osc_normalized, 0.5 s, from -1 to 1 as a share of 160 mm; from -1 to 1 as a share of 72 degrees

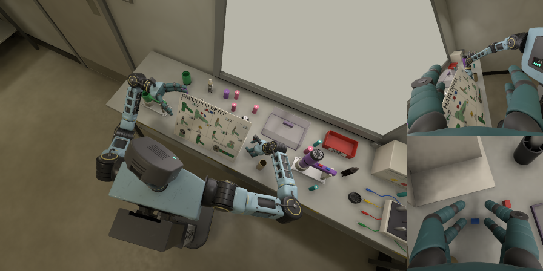R 440 -352 837, 25 46 -86, 88 -48 0, 32, tips 19 -24 131, 19 24 131, -19 24 131, -19 -24 131. L 440 60 1195, -25 -97 -7, -96 25 -10, 112, tips 19 66 131, 19 -66 131, -19 -66 131, -19 66 131. Base. Camera -48 -208 1997, 39 12 -91, 24 -97 -2

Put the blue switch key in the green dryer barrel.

[-0.001, 0.000, -0.025, 0.000, 0.000, 0.000, 0.43, 0.000, 0.000, 0.000, 0.000, 0.000, 0.000, 0.000, 0.000, 0.000, 0.000, 0.000, 0.000, 0.000, 0.000, 0.000, 0.000, 0.000, 0.000, -1.00, 0.000, 0.000, 0.000, 0.000, 0.000, 0.000, 0.000, 0.000, 0.000, 0.000, 0.000, 0.000, 0.000, 0.000, 0.000]
